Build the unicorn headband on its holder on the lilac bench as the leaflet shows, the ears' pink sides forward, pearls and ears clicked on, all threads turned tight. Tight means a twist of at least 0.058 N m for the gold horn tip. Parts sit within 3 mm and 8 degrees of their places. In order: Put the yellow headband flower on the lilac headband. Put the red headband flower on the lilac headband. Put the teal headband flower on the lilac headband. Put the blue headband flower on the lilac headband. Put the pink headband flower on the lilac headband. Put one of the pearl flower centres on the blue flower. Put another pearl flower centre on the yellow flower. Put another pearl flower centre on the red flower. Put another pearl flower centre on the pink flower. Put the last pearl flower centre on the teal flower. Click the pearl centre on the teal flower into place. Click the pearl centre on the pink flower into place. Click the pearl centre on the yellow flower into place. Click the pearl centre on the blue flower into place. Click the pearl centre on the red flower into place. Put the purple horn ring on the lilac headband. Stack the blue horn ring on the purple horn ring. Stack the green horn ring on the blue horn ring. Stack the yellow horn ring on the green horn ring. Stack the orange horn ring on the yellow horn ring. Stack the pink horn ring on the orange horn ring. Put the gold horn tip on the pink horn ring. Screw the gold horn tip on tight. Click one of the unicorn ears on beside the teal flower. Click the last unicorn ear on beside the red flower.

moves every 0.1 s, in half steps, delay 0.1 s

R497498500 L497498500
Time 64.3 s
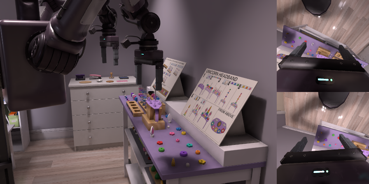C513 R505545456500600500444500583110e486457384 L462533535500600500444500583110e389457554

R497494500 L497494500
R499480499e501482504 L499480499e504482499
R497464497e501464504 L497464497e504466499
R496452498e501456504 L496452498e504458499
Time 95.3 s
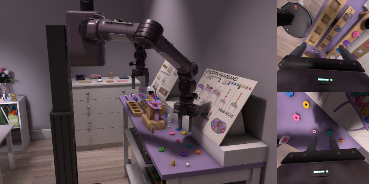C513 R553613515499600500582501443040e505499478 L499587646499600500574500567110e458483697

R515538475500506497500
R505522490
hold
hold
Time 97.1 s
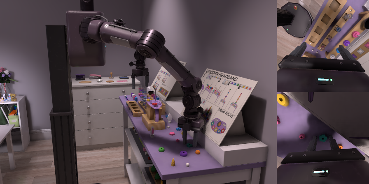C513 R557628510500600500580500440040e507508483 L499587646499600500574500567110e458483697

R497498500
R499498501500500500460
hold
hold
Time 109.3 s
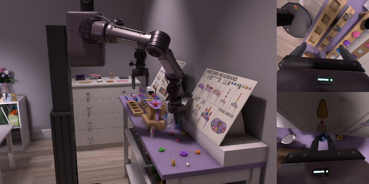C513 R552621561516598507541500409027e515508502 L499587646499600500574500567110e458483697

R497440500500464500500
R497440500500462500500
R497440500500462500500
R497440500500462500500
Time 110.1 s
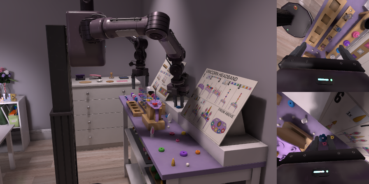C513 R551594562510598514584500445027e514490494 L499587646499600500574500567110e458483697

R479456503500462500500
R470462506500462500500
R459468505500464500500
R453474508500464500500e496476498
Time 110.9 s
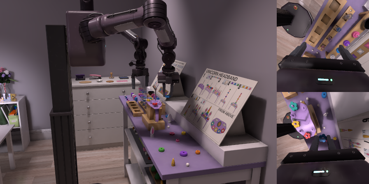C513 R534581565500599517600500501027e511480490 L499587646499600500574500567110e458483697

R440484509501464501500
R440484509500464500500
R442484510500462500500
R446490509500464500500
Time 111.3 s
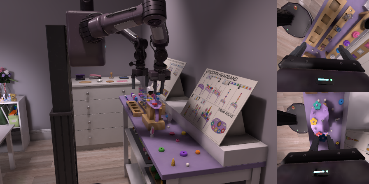C513 R522577567495598517596500529027e511477490 L499587646499600500574500567110e458483697

R463506504500468500500
R482518501500474500500
R492514500500486503500
R497504500
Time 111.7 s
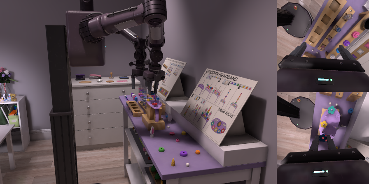C513 R515579569491598515587500550027e512476492 L499587646499600500574500567110e458483697

hold
hold
R497498497500500497500
hold
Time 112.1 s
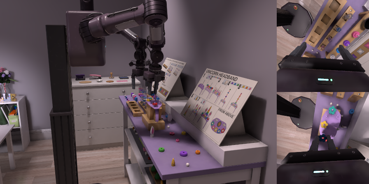C513 R515579569491598515586500550027e512477493 L499587646499600500574500567110e458483697

R497504503500500500500
R494512508e508502520
R491518511
R491520511
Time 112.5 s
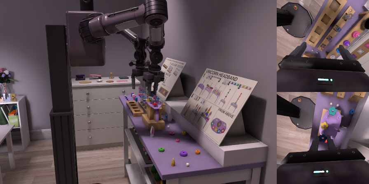C513 R514581570491599515586500550027e513477494 L499587646499600500574500567110e458483697

R493518507
R496516501
R497514500
R497514500
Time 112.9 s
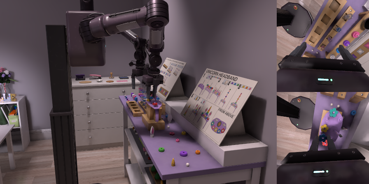C513 R513585571491599515586500550027e514479497 L499587646499600500574500567110e458483697

R499516499
R499518499
R499516499
R499510499
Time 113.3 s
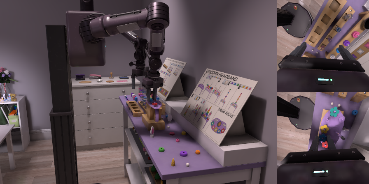C513 R513589572491598515586500551027e515481498 L499587646499600500574500567110e458483697

R497504497500500500510
R497502497500500500507
hold
hold
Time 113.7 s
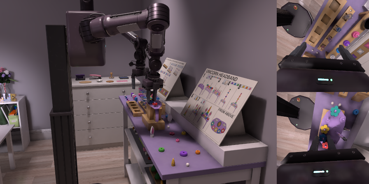C513 R513591571491598515586500551028e515482498 L499587646499600500574500567110e458483697

hold
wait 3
R499476499500504500500
R502458496499512499506
R513466485497522497500
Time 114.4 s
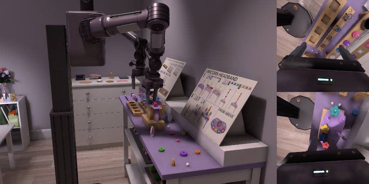C513 R513589571491598515587500549034e515481497 L499587646499600500574501567110e458483697

R528484472496530498500
R540498461496536498500
R545506454496538498500
R546508453497536500500
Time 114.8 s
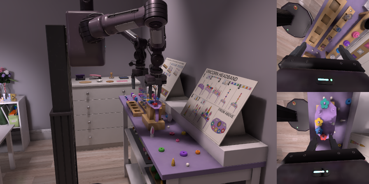C513 R519584566496599514596500529040e512480492 L499587646500600500574500567110e458483697

R548508451496536498500
R546508453494538500500e494504487
R545508454494538500500e495500491
R543512458496536498500
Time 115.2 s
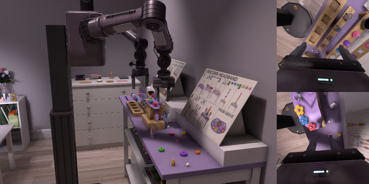C513 R530586555499599511600500501040e510481486 L499587646499600500574500567110e458483697

R537518463496536498500
R527528470496536501500
R518540478496536501500
R512548486496536501500
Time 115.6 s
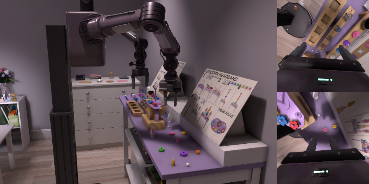C513 R538591547502600507596500473040e509483484 L499587646499600500574500567110e458483697

R506554492496536501500e513540518
R502558496496536501500e512554516
R497562497496536501500
R496564498496536501500
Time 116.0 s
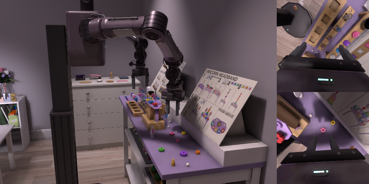C513 R541603545502600503585500447040e511492487 L499587646500600500574500567110e458483697

R497560500497536503500
R497552500499530501500
R497540500499524501500
R497522497
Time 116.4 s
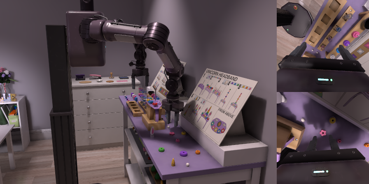C513 R540617545500600501568500427040e513502492 L499587646499600500574500567110e458483697

R499504499500504500500
hold
hold
R497516500
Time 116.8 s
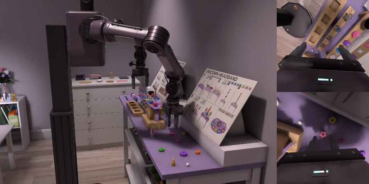C513 R540619545500600500563500422040e513504493 L499587646499600500574500567110e458483697

R497534500
R499540499
R499534499
R497520500
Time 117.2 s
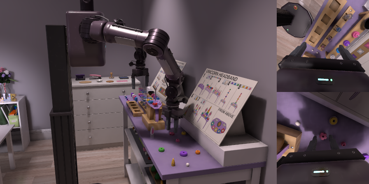C513 R540626545499600500563500423040e513507495 L499587646499600500574500567110e458483697

hold
hold
R499498499500500500460
hold
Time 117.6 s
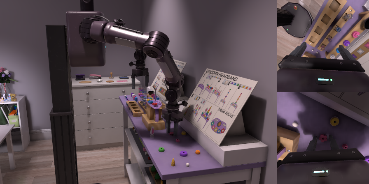C513 R540628545500600500563500423040e513509496 L499587646499600500574500567110e458483697

hold
hold
hold
R497498500
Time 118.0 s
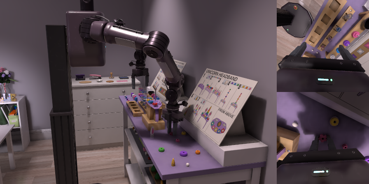C513 R540628545499600500563500423027e513509496 L499587646499600500574500567110e458483697

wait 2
R499476499
R499448499
R499422499
R496406501e499448482
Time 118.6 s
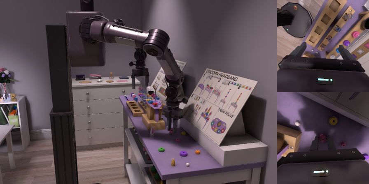C513 R540623545500600500563500423027e513506494 L499587646499600500574501567110e458483697

R491398508500496500500
R485400516500490500500
R475406529500482500500
R464414544499476501500
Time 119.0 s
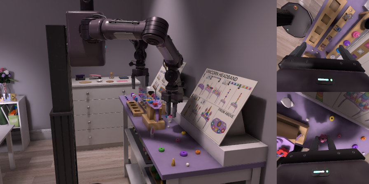C513 R539601547500600500566500425027e512494488 L499587646499600500574500567110e458483697

R457424553499470501500
R452428560500466500500
R451432561500464500500e512458540
R449432560500464500500e510442553
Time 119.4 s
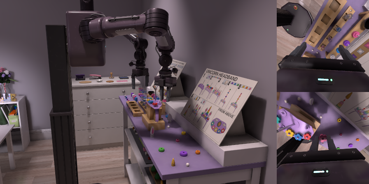C513 R530584558500600500581500441027e513486492 L499587646499600500574501567110e458483697

R449432560500466500500e506436557
R449432560500466500500e500434559
R451434559499466501500e497442559
R454442556500468503500e496456552
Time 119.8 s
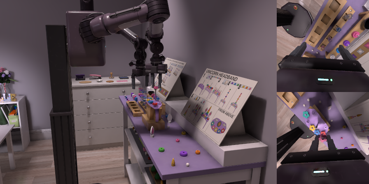C513 R520569572501600500594499465027e514472503 L499587646499600500574500567110e458483697

R460474548501472501500
R469510537500478500500
R479554522500486500500
R490582509503492500500
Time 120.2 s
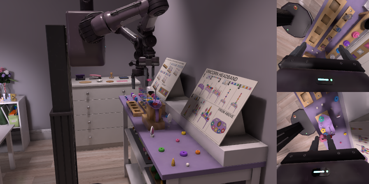C513 R511563583500600499599500487027e515467515 L499587646500600500574500567110e458483697

R496578501
R497556497
R497528497
R497508497
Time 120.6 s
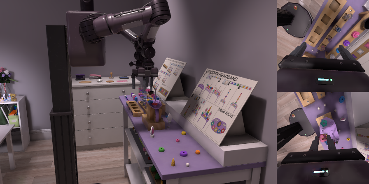C513 R510579585500600500600500490027e518476519 L499587646499600500574501567110e458483697

hold
hold
R499508501
R500516506
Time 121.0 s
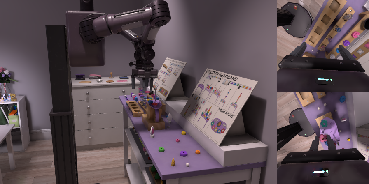C513 R510580585500600500600500490027e518477519 L499587646500600500574500567110e458483697

R501518507
R500518506
R497518503
R499516499
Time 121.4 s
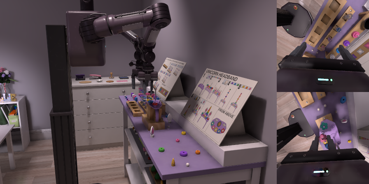C513 R510584586500600500600500490027e518479522 L499587646499600500574501567110e458483697

R500514497
R497514497
R497516497
R499518499
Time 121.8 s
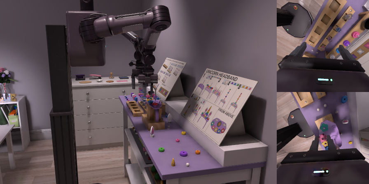C513 R510588586500600500599500490027e519481523 L499587646499600500574500567110e458483697

R499512499
R499506499500500500510
R497502497500500500507
R497500497
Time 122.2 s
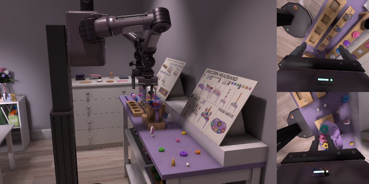C513 R510591587500600500599500490027e519483524 L499587646499600500574501567110e458483697

hold
hold
hold
hold
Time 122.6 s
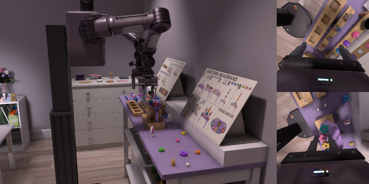C513 R510591587500600500599500490034e519483524 L499587646499600500574501567110e458483697

hold
hold
hold
R499500496
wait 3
R497476497
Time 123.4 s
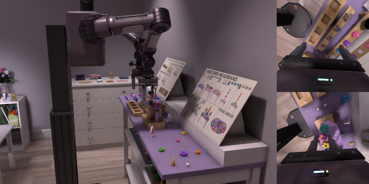C513 R510591586500600500599500490034e519484523 L499587646499600500574501567110e458483697

R497450497e495466491
R499424499
R499408499500500500492
R502400496500502500500
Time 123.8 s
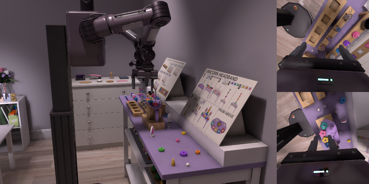C513 R510579586500600500600500490034e518477521 L499587646499600500574501567110e458483697

R507406493497508500500
R522434485496518501500
R536464480494526503500e487468495
R545492478493532501500e490474504
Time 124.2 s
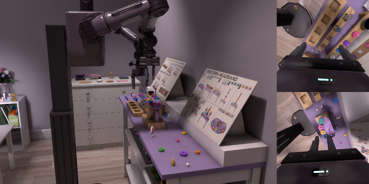C513 R512562585500600499599500483026e515467516 L499587646500600500574500567110e458483697

R548510475493534501500e498496507
R545522475493534504500
R545526475494534503500
R545526475494534503500
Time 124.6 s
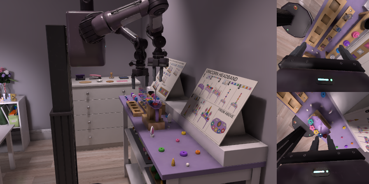C513 R524564580496600493590501456026e514465517 L499587646499600500574501567110e458483697

R545524475493534504500
R545524475494534503500
R544530476494534503500
R541546476496532504500
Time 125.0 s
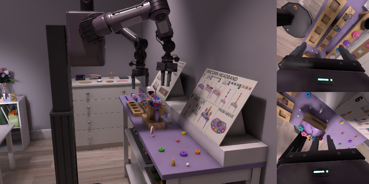C513 R535570575491599490575500434026e516470517 L499587646500600500574500567110e458483697

R534566477496528504500
R522584483497520503500
R509596486499512501500
R498600491
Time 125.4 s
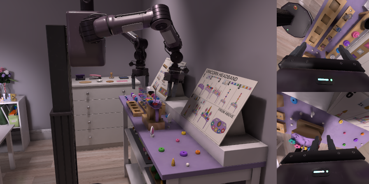C513 R542586571486598489561500421026e519480520 L499587646499600500574500567110e458483697

R493600493
R490598492
R490594492
R493578495
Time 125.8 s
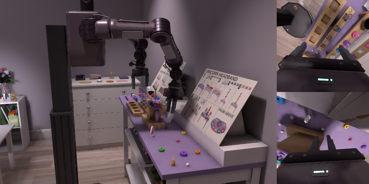C513 R540609569485598489560500420026e520494524 L499587646500600500574500567110e458483697

R494556497
R497526497e496528504
R497506497
hold
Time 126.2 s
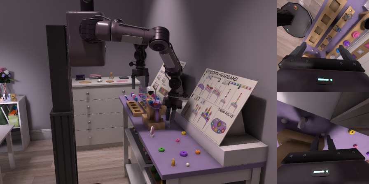C513 R540619569486598489560500420026e519504527 L499587646499600500574501567110e458483697

hold
R496514496
R495532494
R492538494
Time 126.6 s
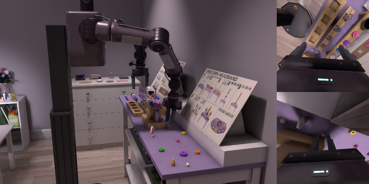C513 R539622569486598489560500420026e519505527 L499587646500600500574500567110e458483697

R492534494
R495520494
R497506497
hold
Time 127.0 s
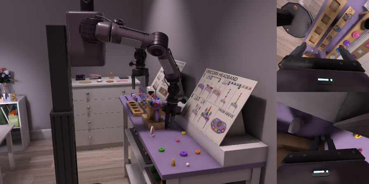C513 R539628568486598489560500420026e518510528 L499587646499600500574501567110e458483697

R497498497500500500474
R497498497
hold
hold
hold
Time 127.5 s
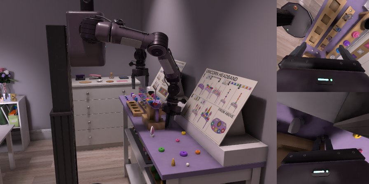C513 R538628568486598489560500420013e518510528 L499587646499600500574501567110e458483697

hold
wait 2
R500474500
R504444502
R506416503
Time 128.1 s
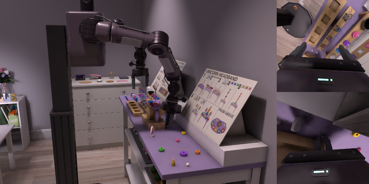C513 R539624568486598489560500420012e518508527 L499587646499600500574501567110e458483697

R504400504500500500500
R506392503
R504390502
R500390503
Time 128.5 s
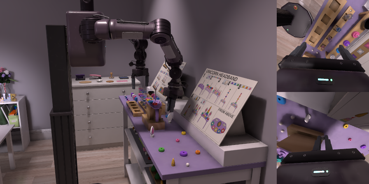C513 R541602570486599490560500420012e520495522 L499587646499600500574501567110e458483697

R494392503
R470402503500502500500e492436485
R440416503500504500500e488432484
R414438500e485440481
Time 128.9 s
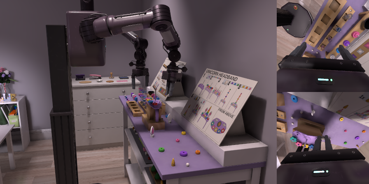C513 R537579571487599490559500420012e519481517 L499587646499600500574501567110e458483697

R401460498499504501500
R409492499
R429520500501504501500
R456542499
